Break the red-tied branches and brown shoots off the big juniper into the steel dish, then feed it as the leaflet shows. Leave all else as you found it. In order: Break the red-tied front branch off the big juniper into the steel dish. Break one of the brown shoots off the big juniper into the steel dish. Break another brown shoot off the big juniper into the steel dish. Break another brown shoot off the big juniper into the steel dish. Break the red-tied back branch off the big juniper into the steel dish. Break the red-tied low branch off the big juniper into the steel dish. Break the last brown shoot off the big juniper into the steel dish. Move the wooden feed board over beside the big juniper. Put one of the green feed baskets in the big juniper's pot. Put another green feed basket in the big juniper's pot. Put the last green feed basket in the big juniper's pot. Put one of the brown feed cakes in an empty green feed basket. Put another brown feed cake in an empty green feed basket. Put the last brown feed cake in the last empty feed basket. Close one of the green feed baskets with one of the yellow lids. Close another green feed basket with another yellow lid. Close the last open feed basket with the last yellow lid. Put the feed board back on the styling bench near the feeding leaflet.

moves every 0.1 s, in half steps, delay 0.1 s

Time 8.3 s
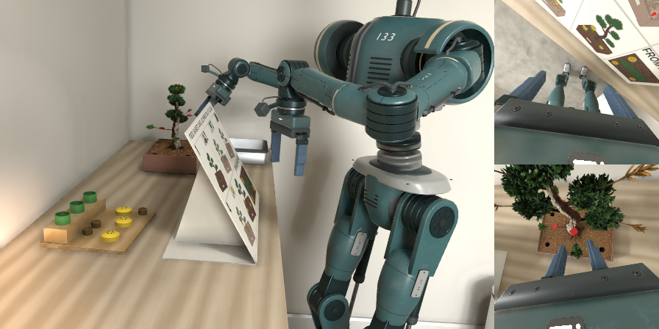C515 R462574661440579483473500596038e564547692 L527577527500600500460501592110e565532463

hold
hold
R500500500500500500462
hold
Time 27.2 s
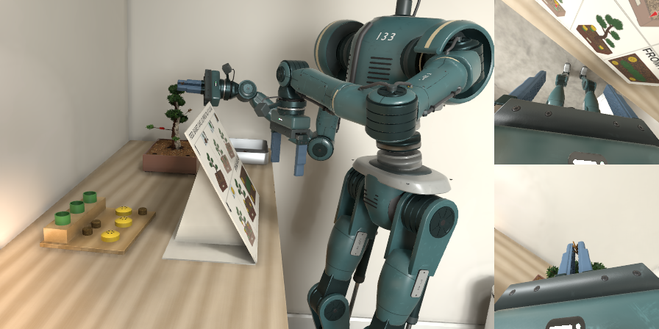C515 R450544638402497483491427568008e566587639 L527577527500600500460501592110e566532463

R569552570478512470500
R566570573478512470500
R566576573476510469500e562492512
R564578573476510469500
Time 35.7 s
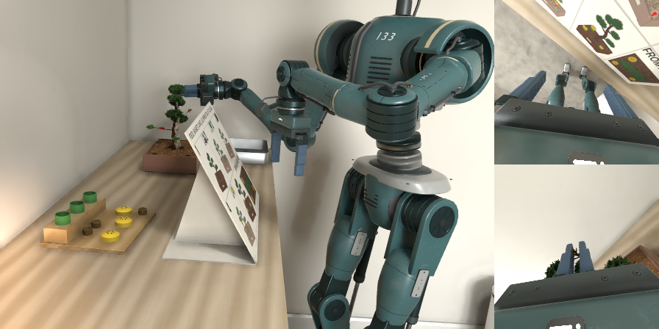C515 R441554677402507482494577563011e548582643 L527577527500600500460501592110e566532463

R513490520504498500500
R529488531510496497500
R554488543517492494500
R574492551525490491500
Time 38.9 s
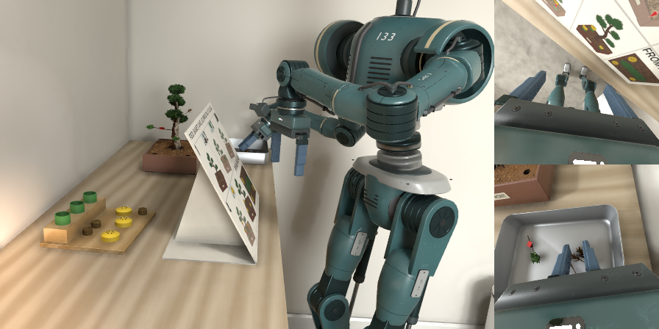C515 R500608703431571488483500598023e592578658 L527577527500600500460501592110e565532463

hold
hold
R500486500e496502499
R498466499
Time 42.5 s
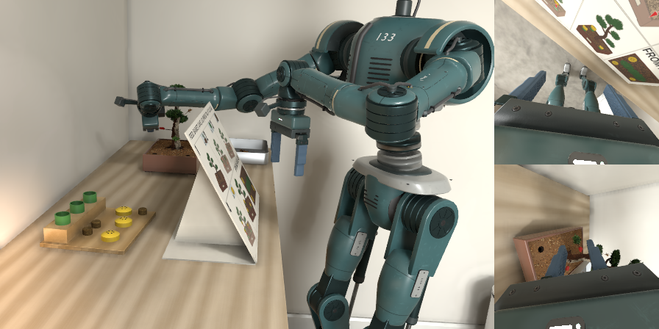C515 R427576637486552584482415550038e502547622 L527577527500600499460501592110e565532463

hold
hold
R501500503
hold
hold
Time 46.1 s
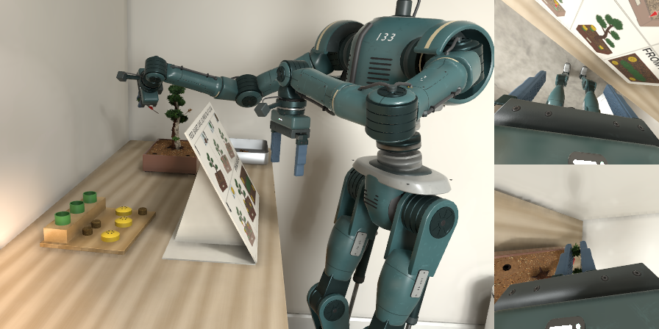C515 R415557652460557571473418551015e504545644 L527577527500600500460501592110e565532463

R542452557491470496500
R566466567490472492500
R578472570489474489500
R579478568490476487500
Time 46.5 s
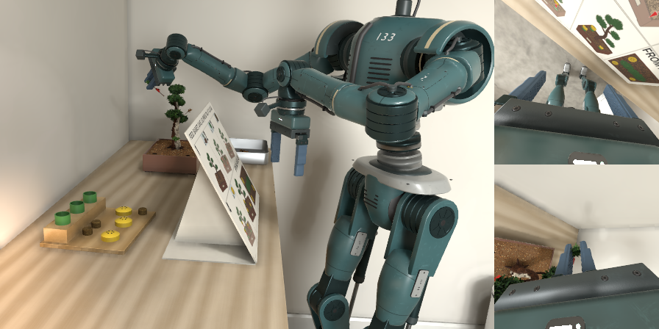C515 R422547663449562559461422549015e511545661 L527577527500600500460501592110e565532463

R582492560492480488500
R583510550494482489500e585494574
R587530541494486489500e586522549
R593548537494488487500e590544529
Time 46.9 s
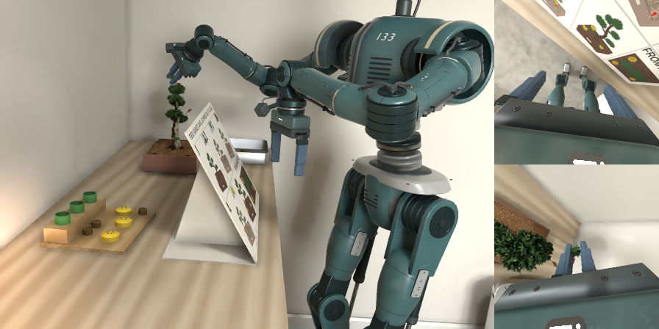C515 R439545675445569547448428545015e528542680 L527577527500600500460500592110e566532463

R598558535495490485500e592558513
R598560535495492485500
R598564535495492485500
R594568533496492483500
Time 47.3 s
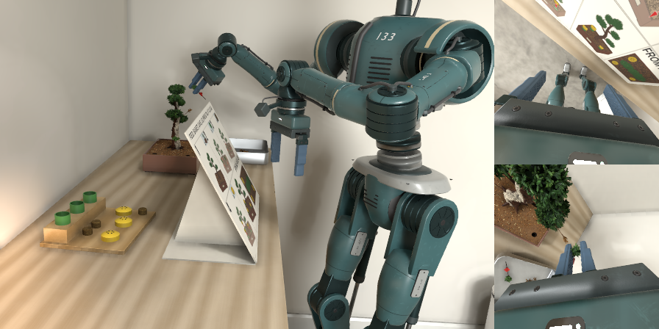C515 R458554682447575539437434542015e546553684 L527577527500600500460501592110e566532463

R592578528498494478500
R588586522498494471500
R585590519497494469500
R583590518498494467500
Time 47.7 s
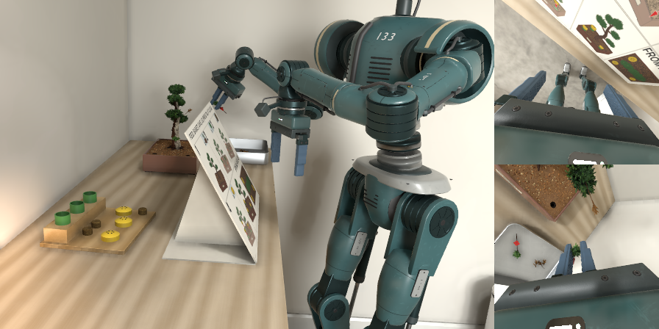C515 R477569688457583535426445538015e564561683 L527577527500600500460501592110e566532463

R583588518500494468500
R583588518499494470500
R580586516498494471500
R574584514498492471500
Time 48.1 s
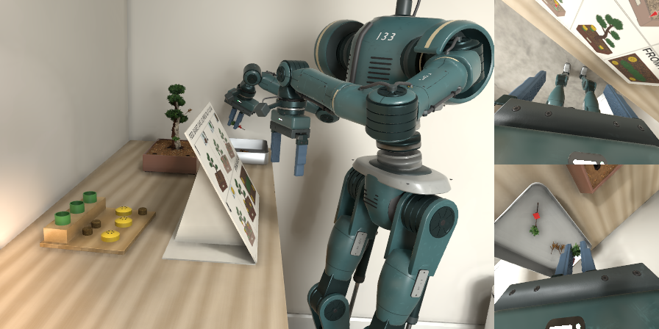C515 R494587692475591534414463534015e578563681 L527577527500600500460501592110e566532463

R556580511498494478500
R538576507500496485500
R518558503
R506538500
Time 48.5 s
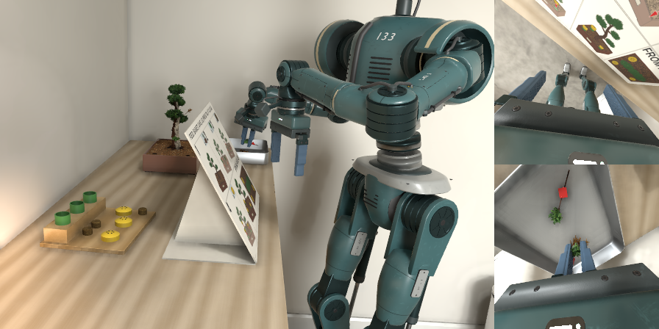C515 R506606695489594532407479530015e587563679 L527577527500600500460501592110e566532463

R500520500
hold
hold
hold
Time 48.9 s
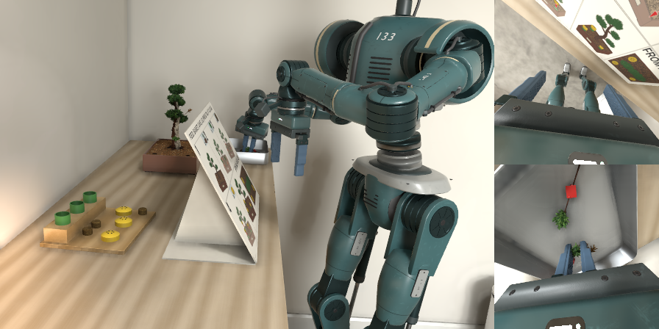C515 R506610695489594532407478530015e588563679 L527577527500600500460501592110e566532463

hold
hold
R500498500
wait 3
R500500500500500500512
hold
hold
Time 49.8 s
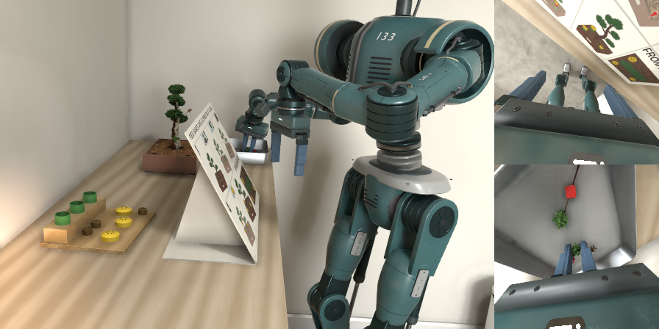C515 R506609695489594532407478530021e588563679 L527577527500600500460501592110e566532463

hold
hold
hold
R498484499
R497468497
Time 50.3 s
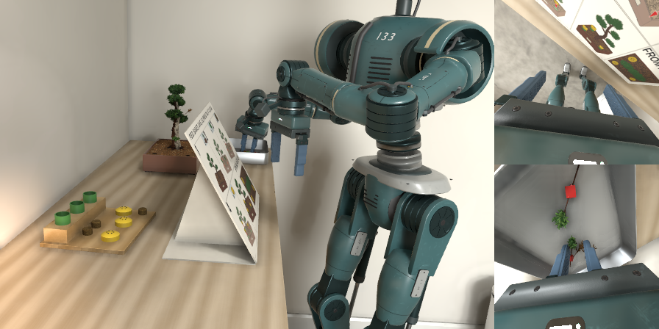C515 R506609695489594532407478531027e587563679 L527577527500600500460501592110e566532463

R487456484500500506500
R474454468500500515511e492510493
R454458447500498526500e491522484
R441470432502496533500e490528477
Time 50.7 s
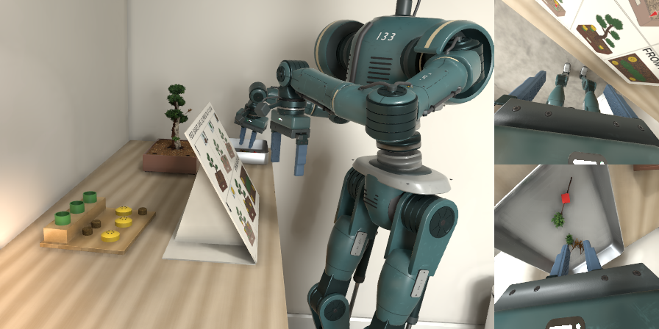C515 R504601692484593532408474530029e586563679 L527577527500600499460501592110e566532463

R434478422502496538500
R433480420502496539500
R433480420502496539500
R433478420502496539500
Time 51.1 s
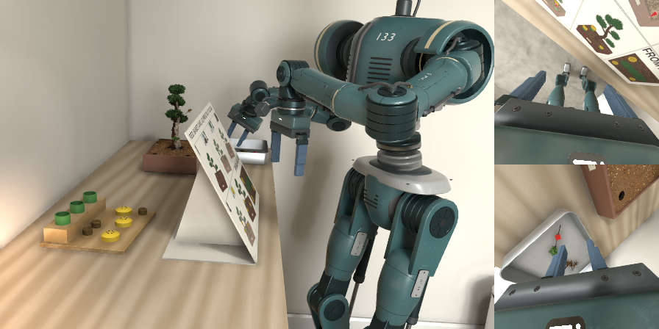C515 R491596676460586532417451528038e584569674 L527577527500600500460501592110e565532463

R434478418502496539500
R434476418502496539500
R434476418502496539500
R435476420502496539500
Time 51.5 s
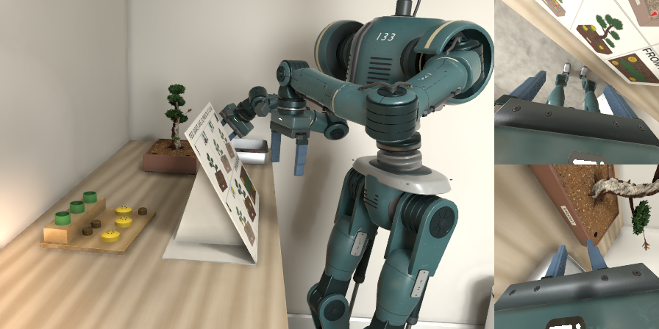C515 R478591659437571532434430526038e579576666 L527577527500600499460501592110e565532463

R437476419502496539500e479532440
R437476421502496539500e477530437
R436478427503496536500e474526440
R440484440503496531500
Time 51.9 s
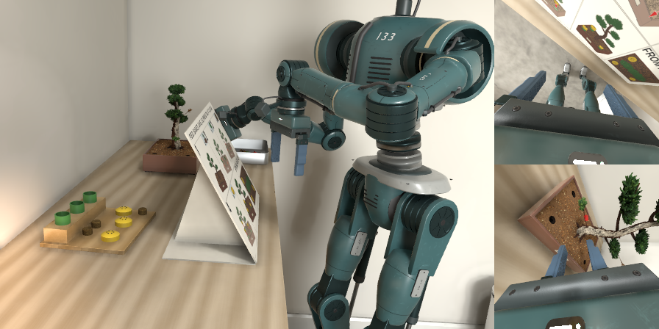C515 R465586642419550530455414524038e574582654 L527577527500600499460501592110e565532463

R453492462500496522500
R468500483500498511500
R484502496
hold
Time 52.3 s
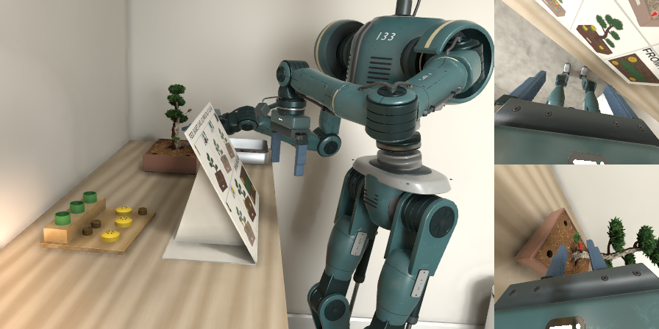C515 R455584633411536529469407522038e569585646 L527577527500600499460501592110e565532463

hold
hold
R499500502
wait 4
R496500500
R491502501
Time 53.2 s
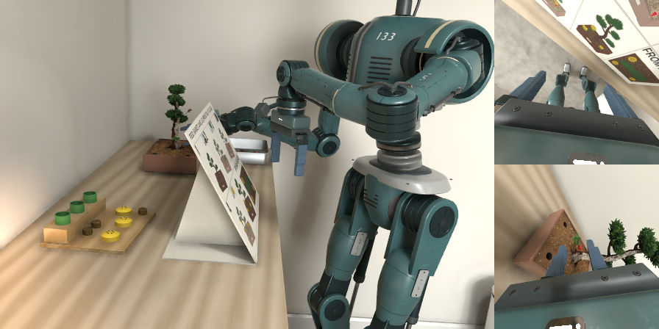C515 R454584633411536529470407522038e569585646 L527577527500600500460501592110e566532463

R481504503
R476506506
R471508508
R471510508
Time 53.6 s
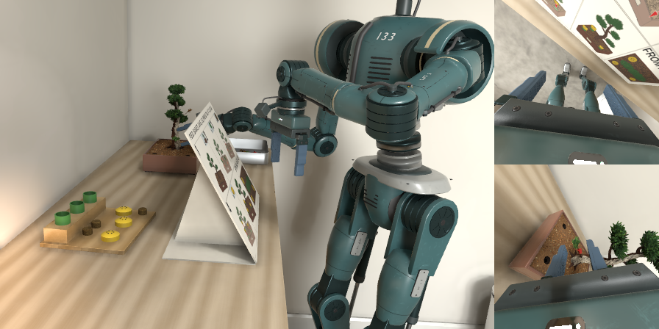C515 R451585634411536529470407522038e566585646 L527577527500600500460501592110e566532463

R470512510
R475512509
R480508507
R487504506
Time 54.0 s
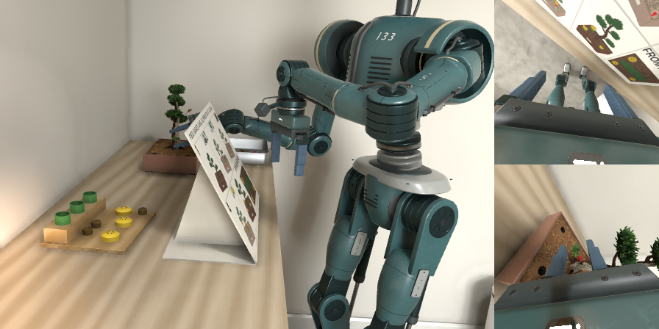C515 R445587635411536529470407522038e562585646 L527577527500600500460501592110e566532463

R493502502
hold
hold
R502502501500500500462
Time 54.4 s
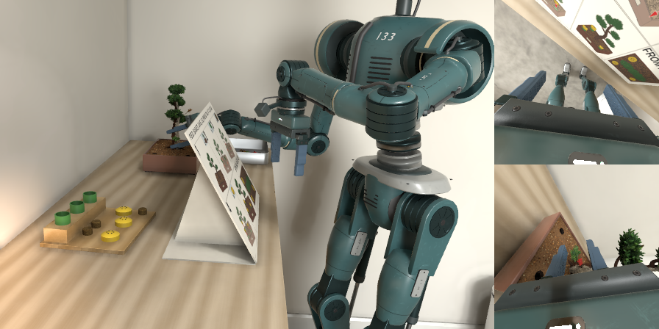C515 R443588636411536529470407522038e560584646 L527577527500600500460501592110e566532463

hold
R500500500
hold
hold
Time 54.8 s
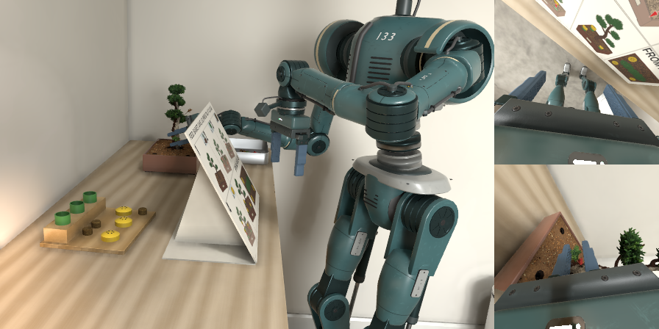C515 R443588636411536529470407522018e560584646 L527577527500600500460501592110e566532463

hold
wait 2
R500498494
R504496491
R514490497500502496500
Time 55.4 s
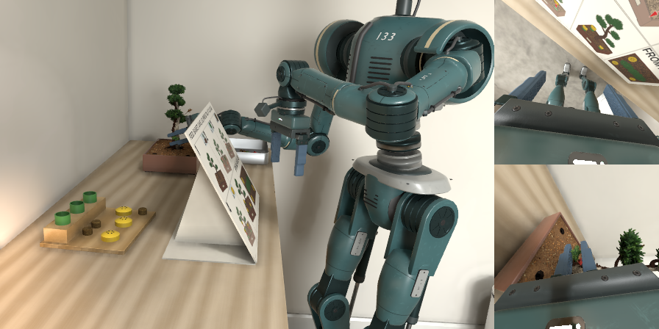C515 R443588636411536529470407522017e560585646 L527577527500600500460501592110e566532463

R526484510501506487500
R544476537502512479500
R559472558503518471500
R569478570502520467500
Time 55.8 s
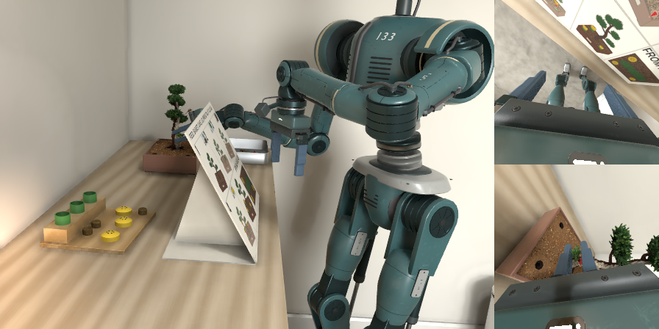C515 R448585638416543533463410523017e561584647 L527577527500600500460501592110e566532463

R570490573501520464500
R571506571499520463500
R571516571499522463500
R570528573499522465500
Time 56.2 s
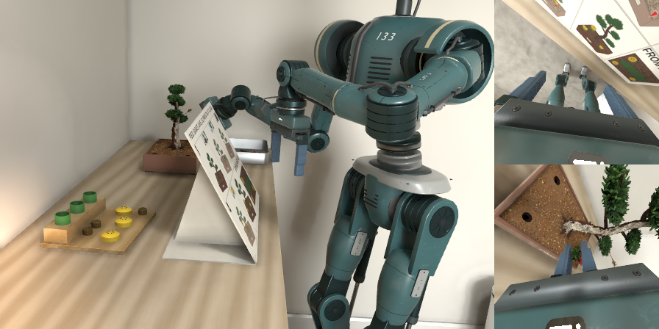C515 R464583654437563545444423529017e562582653 L527577527500600500460501592110e566532463

R569534575499520465500
R569542575498520462500
R568544572498518462500
R563542568498518462500
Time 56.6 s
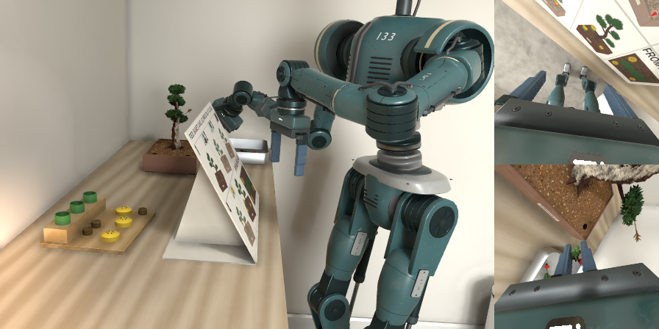C515 R476589668458575551432437537017e565581656 L527577527500600500460501592110e566532463

R559538564497520464500
R553534562496520466500
R547536555495518468500
R535544542497514475500
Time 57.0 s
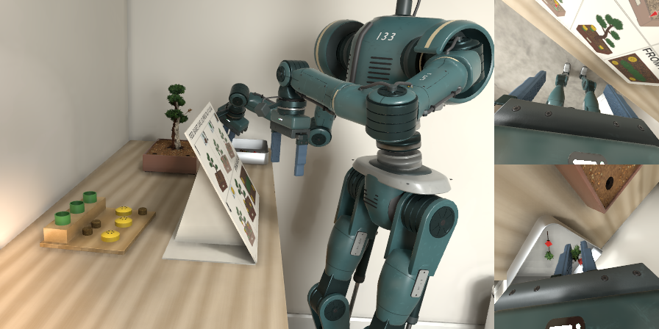C515 R488597682486583554424456548017e565579660 L527577527500600500460501592110e566532463

R522550526500510485500
R511546511500506494500
R504534501
R500518500
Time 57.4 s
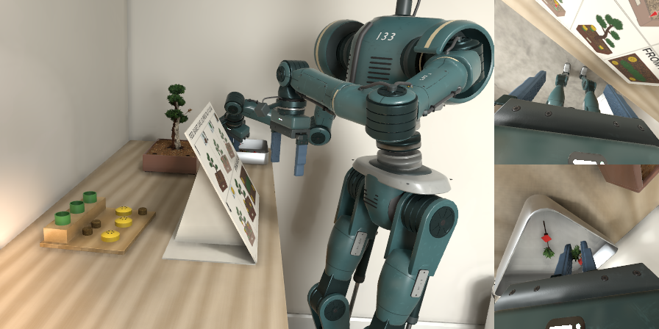C515 R493607688501585553423466555017e566579661 L527577527500600500460501592110e566532463

hold
hold
hold
R500500500500500500512
hold
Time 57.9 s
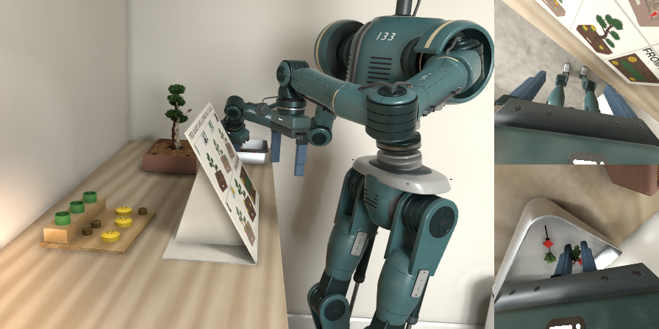C515 R493609688501585553424466555017e566579660 L527577527500600500460501592110e566532463

hold
hold
hold
hold
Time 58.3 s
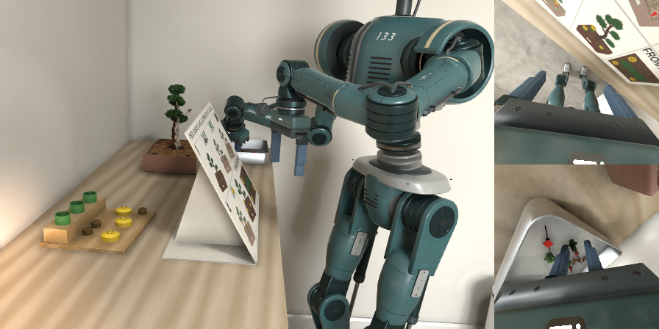C515 R493609688501585553423466555029e566579660 L527577527500600500460501592110e566532463

hold
hold
hold
hold
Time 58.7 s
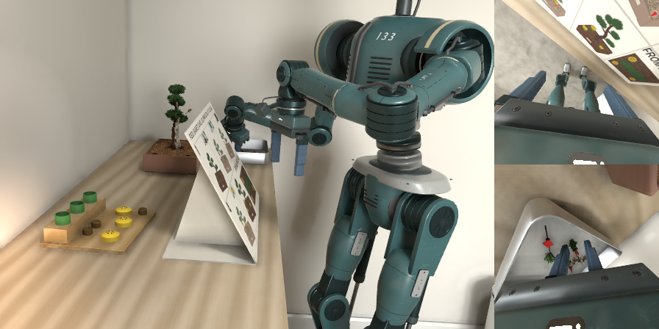C515 R493609688501585553424466555029e566579660 L527577527500600500460501592110e566532463

R500486500
R498470499500498500500
R494454500502496505500e494498504
R487450501504492510503
R477456499508484518500
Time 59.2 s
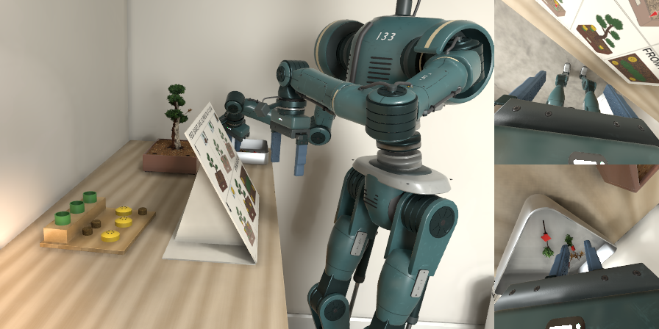C515 R493604688499584554423465554029e565579661 L527577527500600500460501592110e566532463

R470464501512480524500
R468470500513478527500
R466470499513476527500
R466470499513476527500
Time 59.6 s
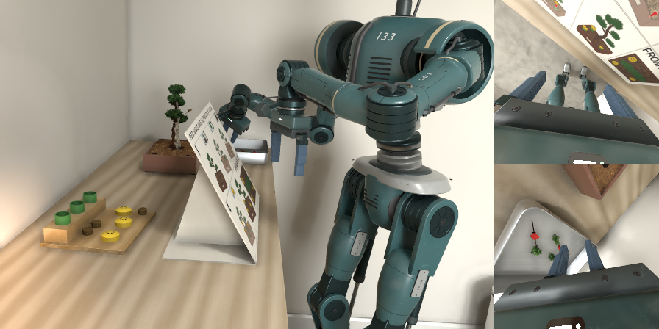C515 R487595688479579558424450541032e569578663 L527577527500600500460501592110e565532463

R466472499512476529500
R466472499512476529500
R467470498512476529500
R467468496512478529500
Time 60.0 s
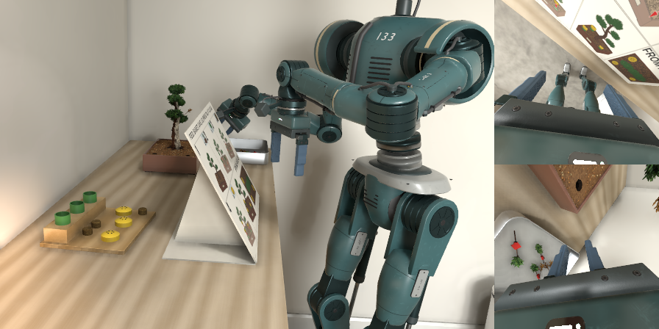C515 R479589688451565558431430521032e578576665 L527577527500600500460501592110e565532463

R467470496512478529500
R467470498513476527500
R467468496515476527500
R469466496514476529500
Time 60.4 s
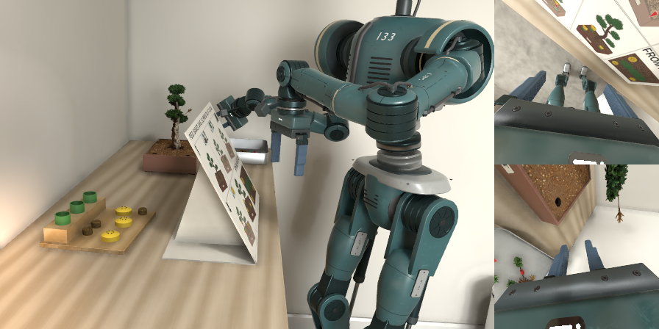C515 R473583687433551554443418506032e582575666 L527577527500600500460501592110e566532463

R470468495512476529500
R470468495512476529500
R470470495513478527500
R469472496511478526500
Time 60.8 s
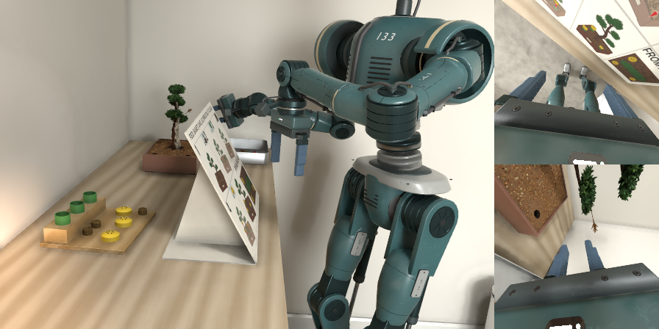C515 R467576686416531544461408489032e587574667 L527577527500600500460501592110e566532463

R467476498509480521500
R470484501507488514500
R474492505503494508500
R486498503
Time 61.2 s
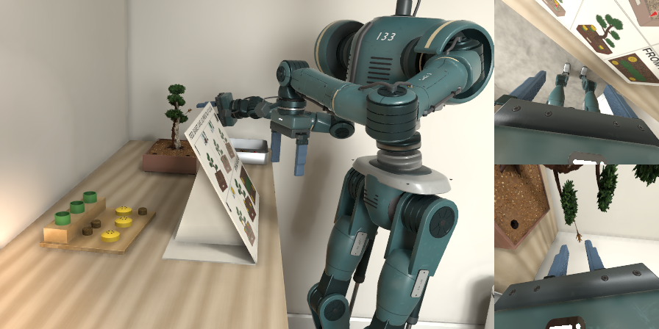C515 R460571685407514534478405479032e585574667 L527577527500600500460501592110e566532463

hold
hold
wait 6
R500502500
hold
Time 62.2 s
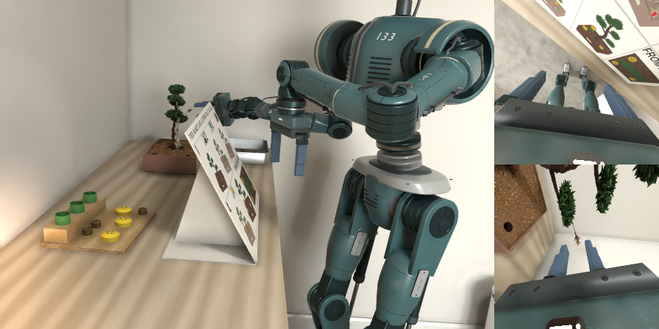C515 R458571686407514534479405479032e584574668 L527577527500600500460501592110e566532463

hold
hold
R494500500
R487500499
R475500503
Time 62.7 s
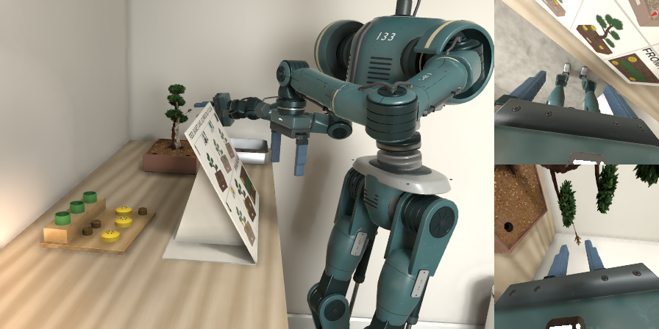C515 R458571685407514533479405479032e583574667 L527577527500600500460501592110e566532463

R469502507
R465504512
R464504514
R472504511
